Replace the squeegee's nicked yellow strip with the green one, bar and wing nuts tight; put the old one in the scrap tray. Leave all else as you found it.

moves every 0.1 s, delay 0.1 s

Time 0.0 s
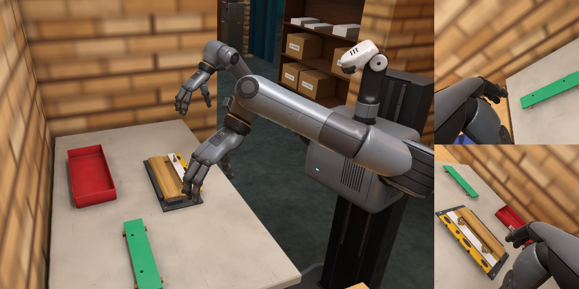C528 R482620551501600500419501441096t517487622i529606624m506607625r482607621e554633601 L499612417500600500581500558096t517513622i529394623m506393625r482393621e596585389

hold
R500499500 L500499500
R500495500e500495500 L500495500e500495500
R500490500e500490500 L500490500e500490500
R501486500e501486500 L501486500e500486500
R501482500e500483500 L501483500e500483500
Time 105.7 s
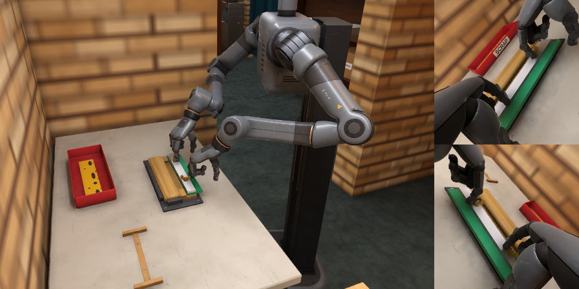C528 R471661537500600500432500427045t517504622i527587624m506544575r487540567e502607644 L490660497500600500600500496044t517496624i527415625m506457574r487460567e599602469

R501499501 L497499502i500498500
R501499501 L496499503i500497500
R500499501 Li500496500
R497499499i500503500 L500500498
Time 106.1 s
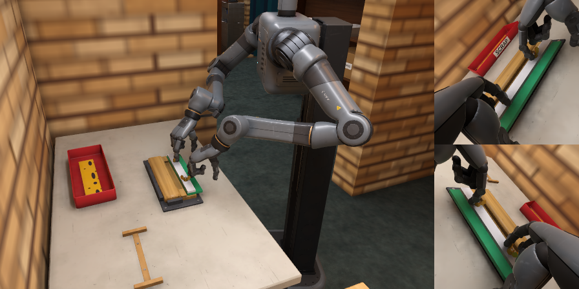C528 R472661537500600500432500427048t517504622i528593623m506544575r487540567e503607645 L489660498500600500600500497044t517496624i527414625m506457574r487460567e599603470

R493499497i500502500 L502500495i500498500
R492499498i500502500e495496497 L501500494
R491499500i500503500 L499500493
R491500500i500503500 L498501492
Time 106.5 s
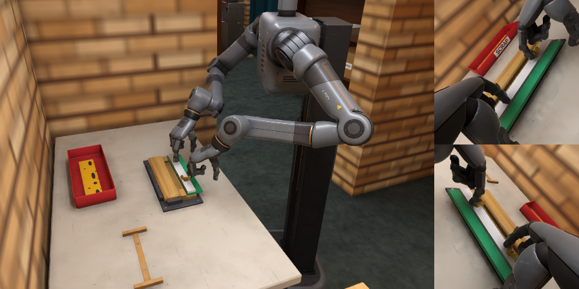C528 R471661537500600500432500426047t517504622i528591624m506544575r487540567e502606644 L490660497500600500600500497046t517496624i528410625m506457574r487460567e599602469

R492500501 L497501493i500501500
Ri500503499 Li500501500
hold
hold
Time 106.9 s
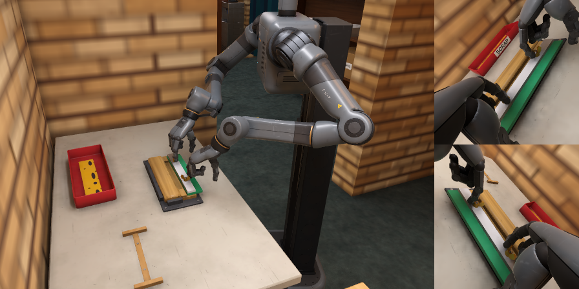C528 R470661537500600500433500426046t517504622i528590624m506544575r487540567e501606644 L490660496500600500600500496046t517496624i527411625m506457574r487460567e599601468

R498500502 L499500500
R502499503 L499500504
R505496503i500502500 L499497507
R508493502 L500493509
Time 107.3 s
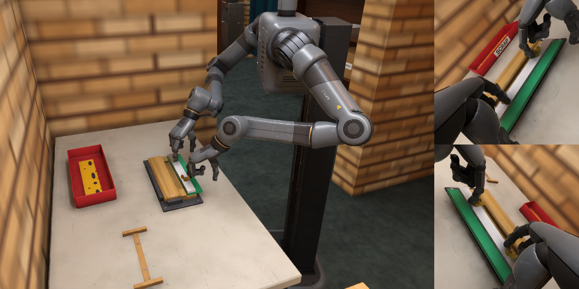C528 R471660537500600500432500427047t517504622i528592623m506544575r487540567e502606645 L489660497500600500600500496046t517496624i527411625m506457574r487460567e599602469

R507488500i500498501 L502487507
R503483500500501500500i500497500 L502483502
R491482502500505500500i500497500 L496482489
R479483506500510500500i500498500 L488483476
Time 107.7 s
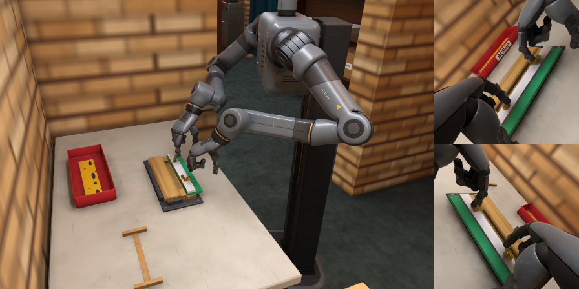C528 R473654538500600500431500428046t517504622i528590624m506544575r487540567e502606646 L490654498500600500600500497046t517496624i527411625m506457574r487460567e599602469

R470481509500514500500e492493497 L483481467
R465479511500516500500 L481479462
R467479511500516500500 L482479463
R471481510500515500500 L484481467
